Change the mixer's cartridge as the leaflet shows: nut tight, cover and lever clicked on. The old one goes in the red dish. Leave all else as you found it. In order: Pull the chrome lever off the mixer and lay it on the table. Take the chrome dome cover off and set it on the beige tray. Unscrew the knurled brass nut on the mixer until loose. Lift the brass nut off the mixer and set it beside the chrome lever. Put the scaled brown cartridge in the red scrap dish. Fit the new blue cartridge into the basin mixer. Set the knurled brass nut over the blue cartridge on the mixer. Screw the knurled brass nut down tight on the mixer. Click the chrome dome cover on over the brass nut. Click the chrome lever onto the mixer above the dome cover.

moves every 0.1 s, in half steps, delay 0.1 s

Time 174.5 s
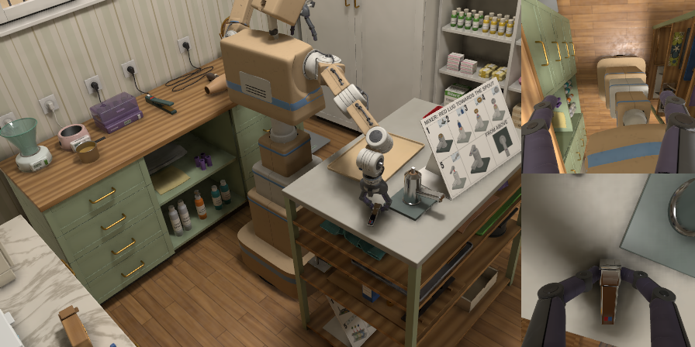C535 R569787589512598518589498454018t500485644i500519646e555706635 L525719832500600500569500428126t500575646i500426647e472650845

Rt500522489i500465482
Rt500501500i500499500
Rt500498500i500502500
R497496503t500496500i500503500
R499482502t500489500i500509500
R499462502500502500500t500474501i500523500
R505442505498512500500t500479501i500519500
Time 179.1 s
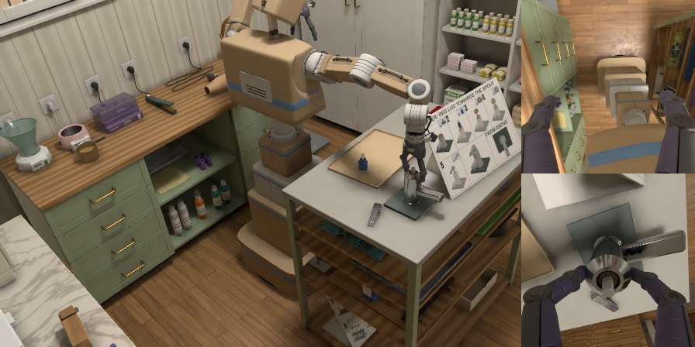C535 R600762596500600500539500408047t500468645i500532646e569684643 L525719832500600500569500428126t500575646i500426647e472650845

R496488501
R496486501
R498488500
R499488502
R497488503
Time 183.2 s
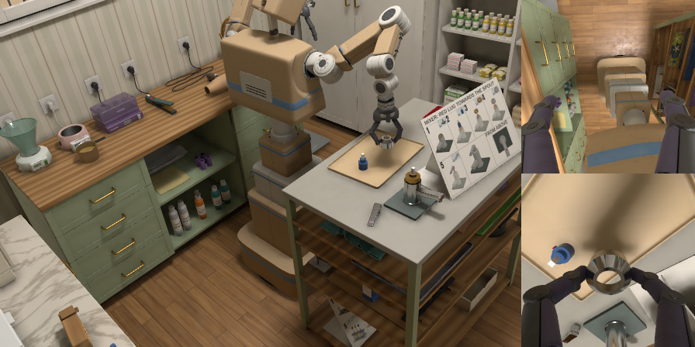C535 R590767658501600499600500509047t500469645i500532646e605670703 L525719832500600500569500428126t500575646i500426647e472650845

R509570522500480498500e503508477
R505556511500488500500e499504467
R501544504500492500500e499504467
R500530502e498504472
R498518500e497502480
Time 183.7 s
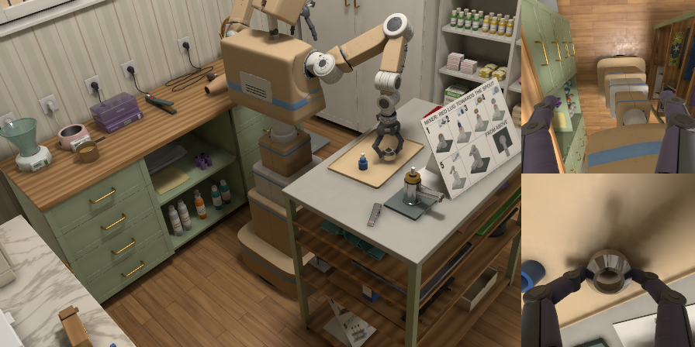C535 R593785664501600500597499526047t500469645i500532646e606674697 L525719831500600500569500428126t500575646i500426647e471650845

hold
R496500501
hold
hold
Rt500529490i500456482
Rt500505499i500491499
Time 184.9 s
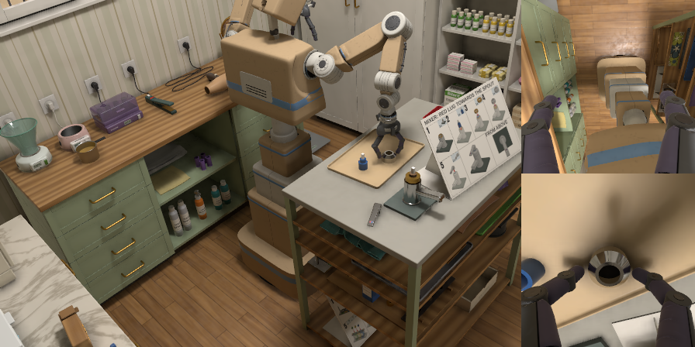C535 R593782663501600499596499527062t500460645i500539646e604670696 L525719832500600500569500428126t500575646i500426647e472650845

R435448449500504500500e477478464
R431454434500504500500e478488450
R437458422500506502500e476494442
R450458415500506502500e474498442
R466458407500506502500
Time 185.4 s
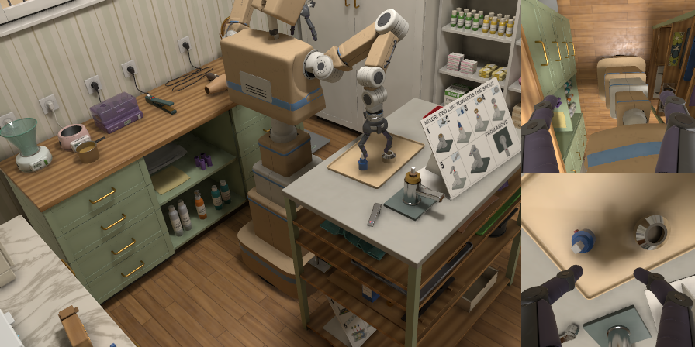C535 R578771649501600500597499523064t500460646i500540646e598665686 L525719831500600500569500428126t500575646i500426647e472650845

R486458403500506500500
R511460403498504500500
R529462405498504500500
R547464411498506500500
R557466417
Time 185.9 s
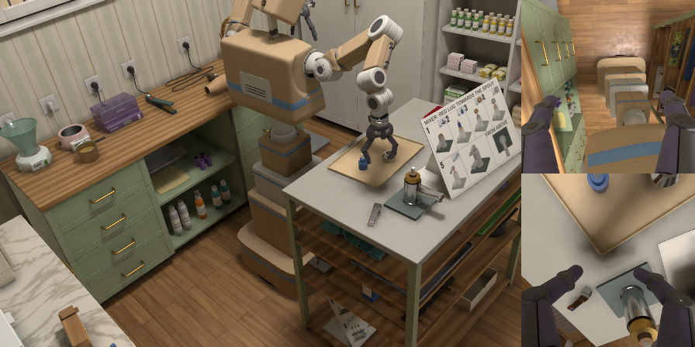C535 R579760622500600500598500518064t500460646i500540646e590664672 L525719832500600500569500428126t500575646i500426647e472650845

R566468421498504499500
R567470427498504499500
R559472437
R553474445498502499500
R537476455e466520459
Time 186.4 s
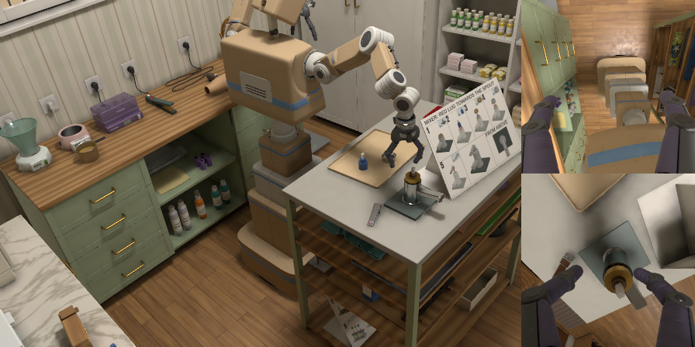C535 R596752603499600500599501514064t500460646i500540646e580667659 L525719832500600500569500428126t500575646i500426647e472650845

R522480462500502498500e468516468
R508486480e484510483
R501492494
hold
hold
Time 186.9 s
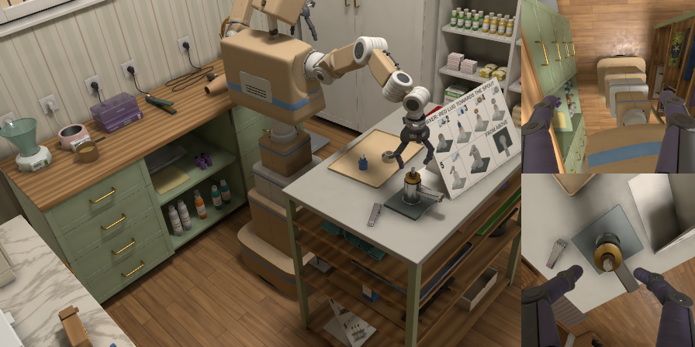C535 R600749596500600500599500513064t500460646i500540646e574670652 L525719832500600500569500428126t500575646i500426647e472650845

R496516499500516500500t500501500i500499500
R496532499500532500500t500508499i500488499
R496540499498530499500t500501500i500498500
R496538501498520499500t500512498i500483497
R496532501500510500500t500497500i500504500
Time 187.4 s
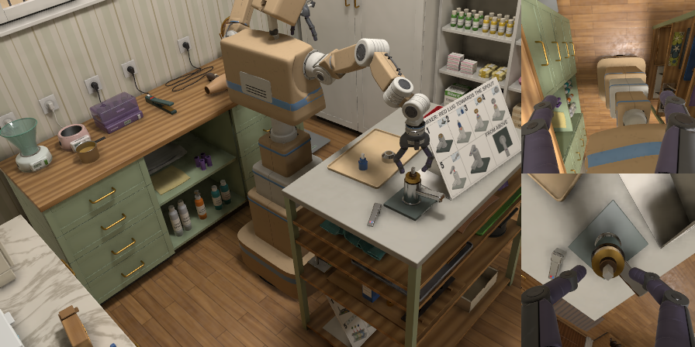C535 R600757596500600499600500495054t500464646i500535646e575672652 L525719831500600500569500428126t500575646i500426647e472650845

R498524500500504500500i500505501
R498516499
R496508501
hold
hold
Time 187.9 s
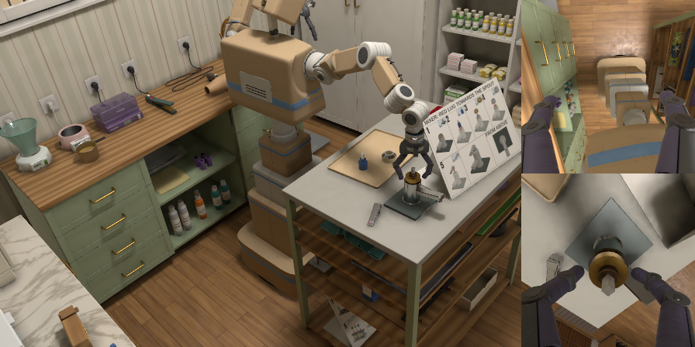C535 R600762596500600499600500492059t500461646i500538647e576674651 L525719832500600500569500428126t500575646i500426647e472650845

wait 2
Rt500505501i500495500
hold
Rt500505500i500495500
Rt500506500i500495500
Rt500506500i500495500
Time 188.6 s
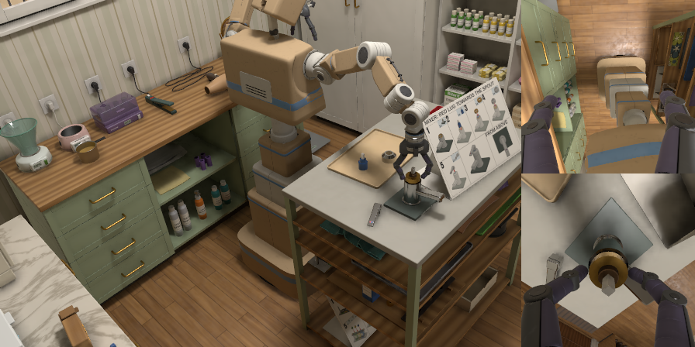C535 R600762596500600499600500492050t500467646i500533647e576674651 L525719832500600500569500428126t500575646i500426647e472650845

Rt500505500i500494500
R498498500t500501499i500498499
Rt500519494i500473491
Rt500536484i500452474
Rt500546474i500441458
R496496501500498500500
R496496501500494500500t500545474
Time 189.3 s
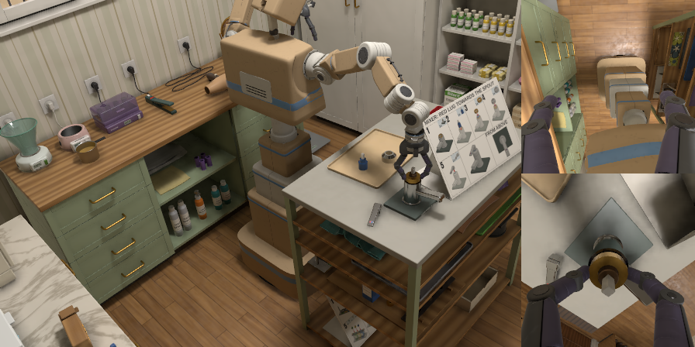C535 R600762596500600499600500492040t500472645i500528646e576675651 L525719832500600500569500428126t500575646i500426647e472650845

R496496501500482500500i500441459
R496496501500444500500t500544475
R498496500500408500500
R498496500500390500500e503510497
R498496500500386500500
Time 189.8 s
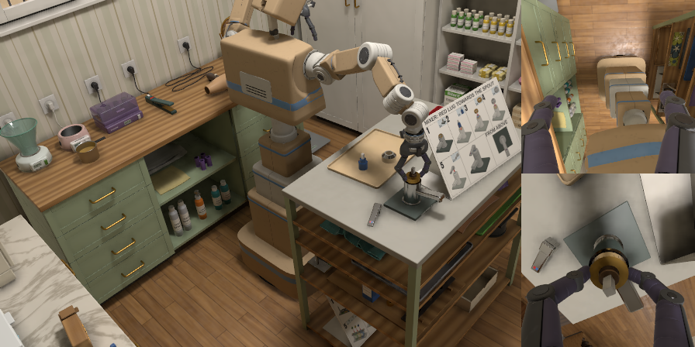C535 R600762596500600499595500531039t500473645i500529646e577676651 L525719832500600500569500428126t500575646i500426647e472650845

R498496500500382502500e500504498
R498496500499382502500
R496496501498386500500e500500500
R498496500500384500500
R498496500500384500500e500504498
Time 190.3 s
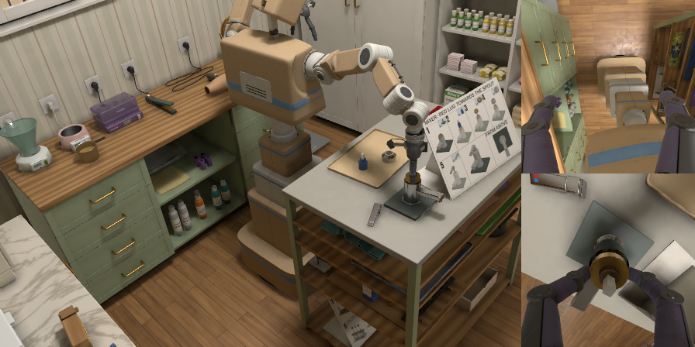C535 R600762596500600500519500598039t500473645i500529646e577676651 L525719832500600500569500428126t500575646i500426647e471651845

R498496500498382500500e502500500
R498496500498382500500e502500501
R498496500498382500500
R498496500500384500500e502502500
R498496500500386500500e500498500
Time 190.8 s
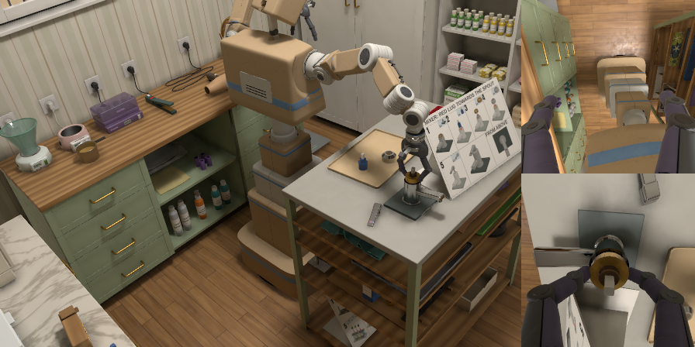C535 R601762596500600500422500563039t500473645i500529646e578677651 L525719832500600500569500428126t500575646i500426647e472651845

R498496500500386500500e498498500
R498496500498386500500
R498496500500384500500e502504500
R498496500500382500500e500500500
R496496501500384498500e498498500
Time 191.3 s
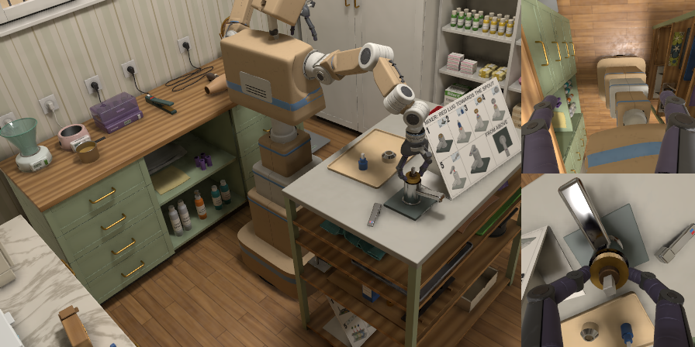C535 R601762596500600499404499473039t500473645i500529646e578677651 L525719832500600500569500428126t500575646i500426647e472650845

R498496499500384500500e500502500
R498496499500382500500
R498496500500384500500e500502498
R498498500500382500500e498496500
R498496500500394500500
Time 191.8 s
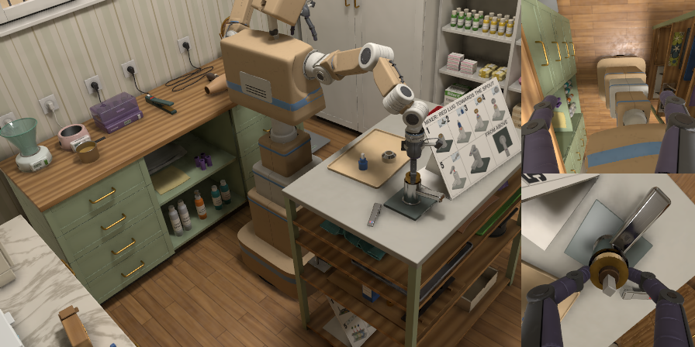C535 R600762596500600499489499401039t500473645i500529646e578677651 L525719832500600500569500428126t500575646i500426647e472651845

R498496500500434500500
R498498500500474500500
hold
hold
Rt500535484i500450473
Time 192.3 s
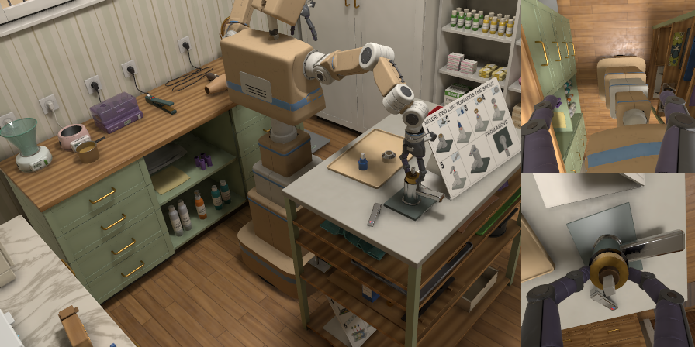C535 R600762596500600499540499408039t500473645i500529646e579677651 L525719832500600500569500428126t500575646i500426647e472650845

Rt500513497i500480495
Rt500499500i500501500
R498498500502504500500t500497500i500503500
R498498500502510500500t500496500i500504500
R498498500500520498500
R498496500500556498500t500498500
R497496503500594500500
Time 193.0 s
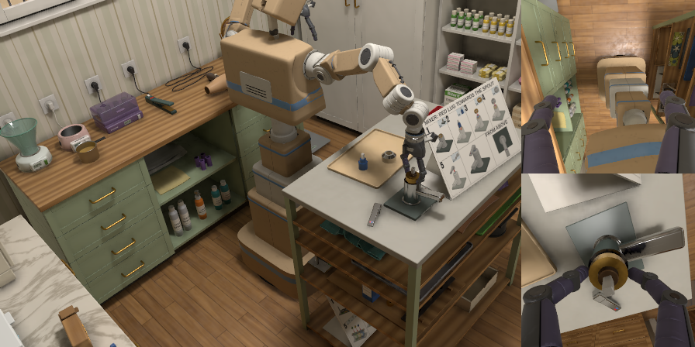C535 R600762596500600500533499405048t500468645i500533646e578677651 L525719831500600500569500428126t500575646i500426647e472650845

R496496501500614500500t500499500i500501500
R496496501500614500500t500498500
R498496500500616498500i500501500
R498498500500614498500
R498496499500614500500i500501500
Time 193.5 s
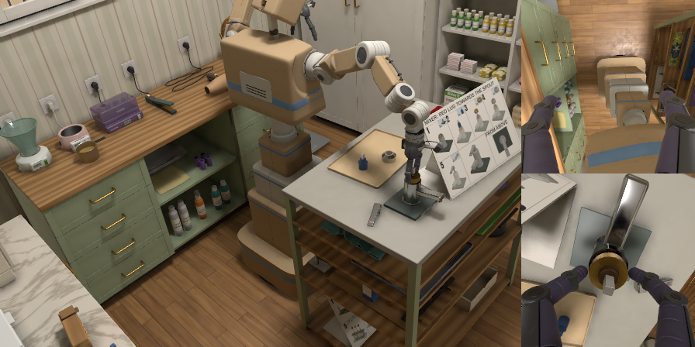C535 R600762596500600500440500420052t500466645i500534646e575673651 L525719832500600500569500428126t500575646i500426647e472650845

R498496500500616500500
R498496499498616500500t500499501
R498496499498614500500
R498496500500614500500
R496496499500616498500
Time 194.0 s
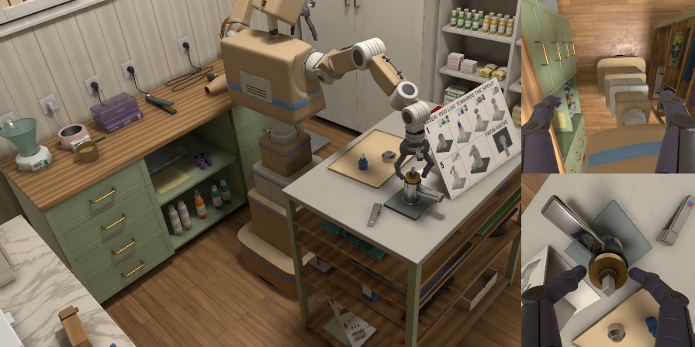C535 R601762596500600500401500514053t500464646i500535646e572672650 L525719832500600500569500428126t500575646i500426647e472650845

R496498499500614498500
R496498501500616500500
R496498501500616500500
R496496501500614500500
R496496501500616500500
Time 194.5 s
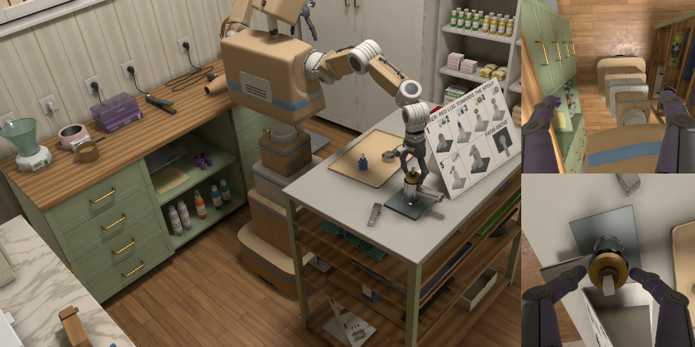C535 R601762596501600500455501589054t500464646i500535646e568674647 L525719832500600500569500428126t500575646i500426647e472650845

R496498501500614500500
R498498500500612500500
R496496501500614500500
R496498501500616500500
R496498501500616500500
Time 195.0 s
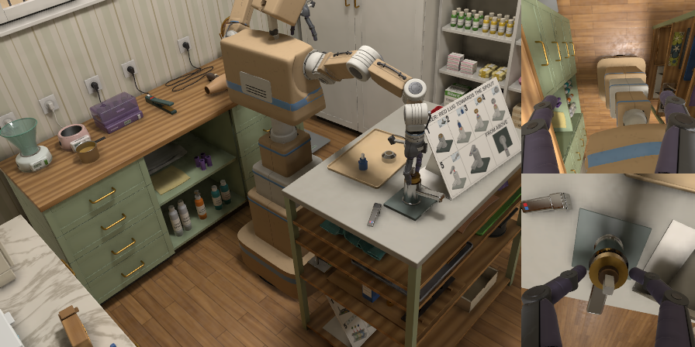C535 R600762596500600499565500576054t500464646i500535646e567678645 L525719832500600500569500428126t500575646i500426647e472650845

R496498501500614498500
R497498503500608498500
R497496503502568500500
hold
hold
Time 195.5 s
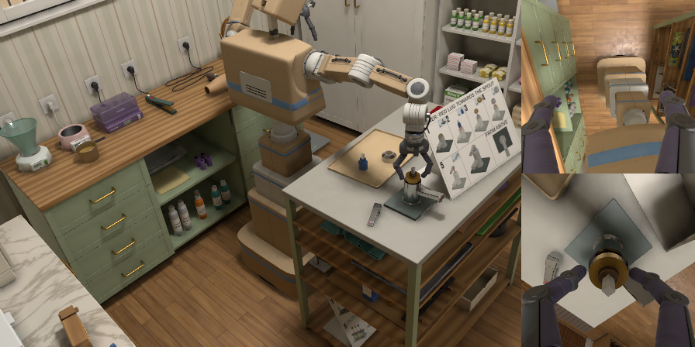C535 R600762596501600500600499493054t500464646i500535646e568684643 L525719832500600500569500428126t500575646i500426647e472650845

hold
Rt500505500i500495501
hold
Rt500505500i500495500
R496498501500498500500t500506500i500494500
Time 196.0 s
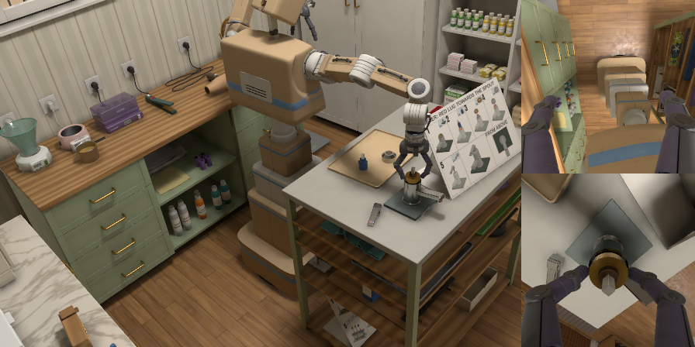C535 R600762596500600500600500492046t500468646i500531647e569684643 L525719832500600500569500428126t500575646i500426647e472650845

R496498501500496500500t500501500i500498500
R496498501500486500500t500506498i500489497
R498498500500448500500t500512496i500480494
R498498500500408500500t500517494i500474491
R496498501500390500500t500517495i500475492
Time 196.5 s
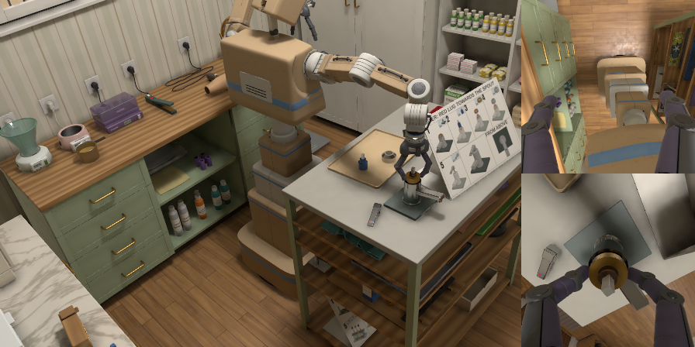C535 R600762596500600500598500520042t500470646i500529646e569683643 L525719832500600500569500428126t500575646i500426647e472650845

R496496499500386500500t500517495
R496496499500382500500i500475492
R498498500500386500500
R498496500500384498500
R498496500500384498500
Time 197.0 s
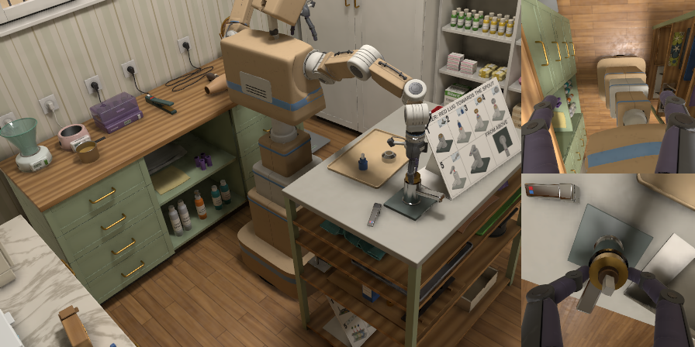C535 R600762596500600500530500596041t500471646i500529646e568677645 L525719832500600500569500428126t500575646i500426647e472650845

R498498499498386500500
R498496499498386500500
R498496500500384500500
R498496500500386500500
R498496499500386500500
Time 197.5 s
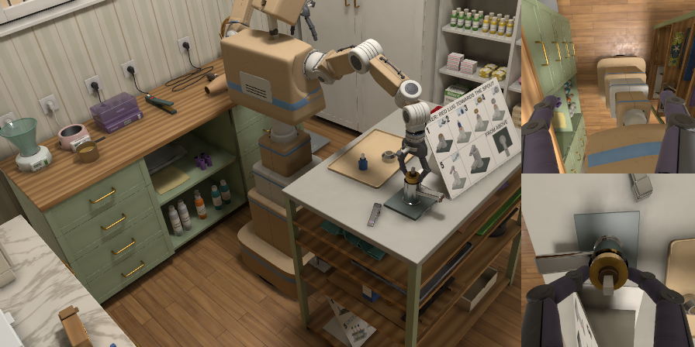C535 R601762596500600500438500579041t500471646i500529646e570673648 L525719832500600500569500428126t500575646i500426647e472650845

R498496500500386500500
R498496500500386500500
R498498500500384500500
R498496500500384500500
R498496500500386500500
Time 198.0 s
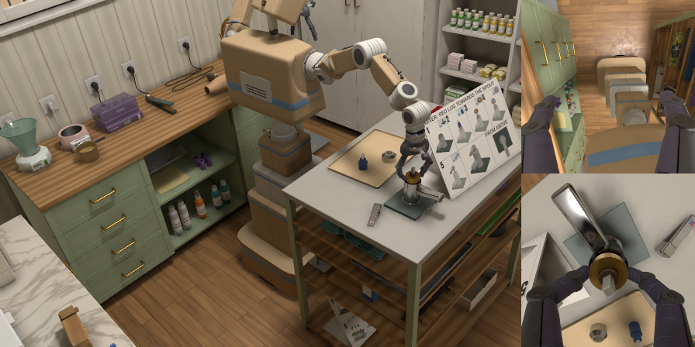C535 R600762596500600499404499473041t500471646i500529646e573672651 L525719832500600500569500428126t500575646i500426647e472650845

R498496500502384500500
R498496500502384500500
R496498501500384500500
R496496501500382500500
R498496500500382500500
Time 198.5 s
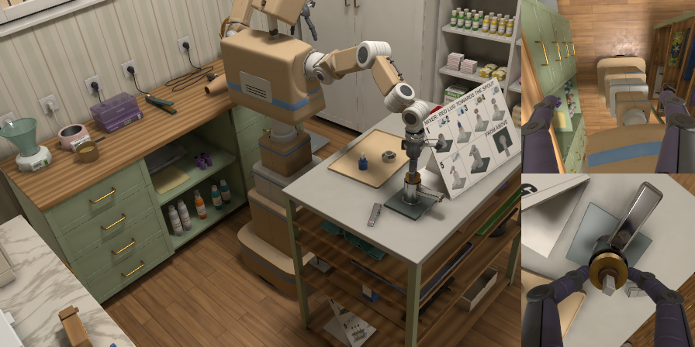C535 R600762596500600499478499402041t500471646i500529646e576674651 L525719832500600500569500428126t500575646i500426647e472650845

R498496500500394500500
R498496500500432500500
hold
hold
hold
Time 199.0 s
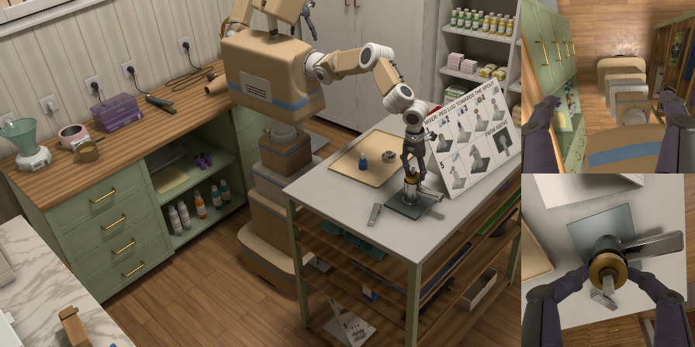C535 R600762596500600499540499408041t500471646i500529646e578677651 L525719832500600500569500428126t500575646i500426647e472650845

Rt500509498i500487497
Rt500501500i500499500
R498498500500506500500t500498500i500502500
R496498501500518500500t500496500i500504500
R496498501500556498500t500496500i500504500
R496496501500594498500
R496496501500612498500
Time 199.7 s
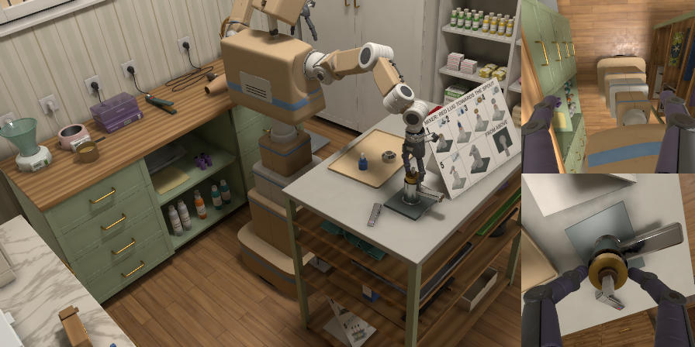C535 R600762596500600499521499402049t500467646i500533647e578676651 L525719832500600500569500428126t500575646i500426647e472650845

R496496501500612500500t500499500
R498496500500616500500i500501500
R498496500500614498500
R498496500500616498500
R498496500500616500500
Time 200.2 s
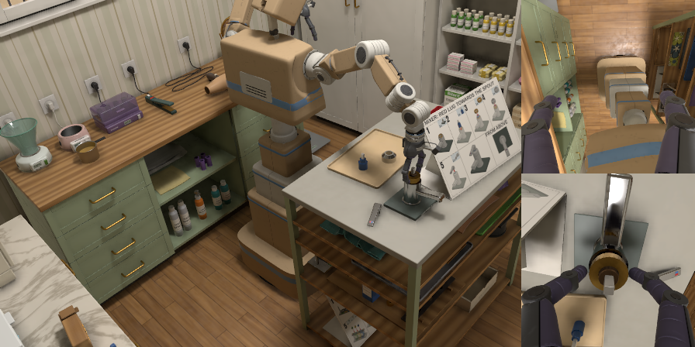C535 R601762596500600499426500433053t500465646i500534647e575672651 L525719832500600500569500428126t500575646i500426647e472650845

R498496499500614500500
R498496499500616500500
R496498501500614500500
R496498501500616500500
R496498501500616500500
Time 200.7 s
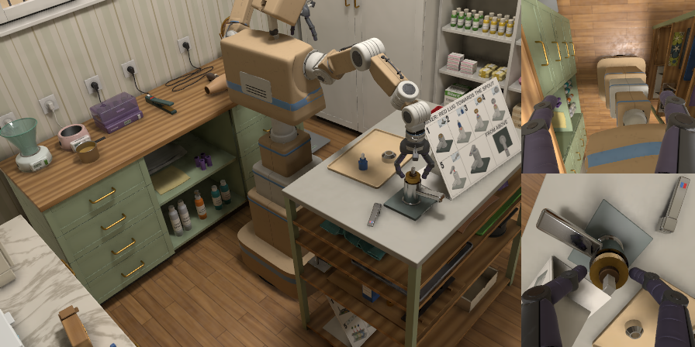C535 R601761596500600500406500534053t500465646i500535647e571672649 L525719832500600500569500428126t500575646i500426647e472650845

R496496499498616500500
R496496499498614500500
R496496501500614500500
R496498501500614498500
R496498501500614500500
